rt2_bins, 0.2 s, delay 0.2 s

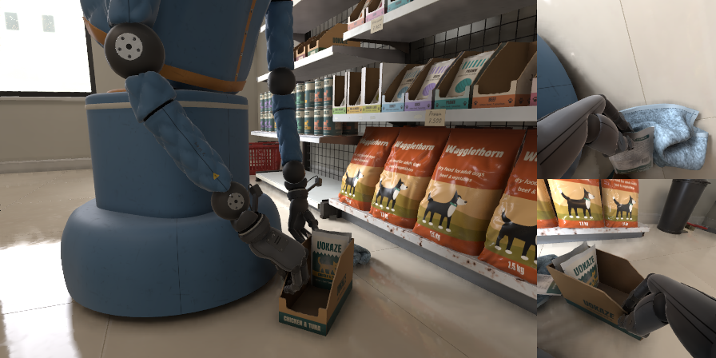R 369 -89 81, -13 42 -90, 99 2 -14, 0, tips 17 39 124, 24 53 125, 6 54 123, -13 53 121. L 339 207 53, 75 -37 -54, 56 -8 83, 0, tips 13 -38 124, 24 -50 125, 6 -54 125, -13 -49 121. Camera 615 -695 407, -43 89 -17, 90 43 -1

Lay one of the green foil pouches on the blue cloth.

0 128 128 128 128 128 128 255 128 128 128 128 128 128 128 128 128 128 128 128 128 128 128 128 128 128 176 128 130 128 129 123 128 128 127 128 128 123 127
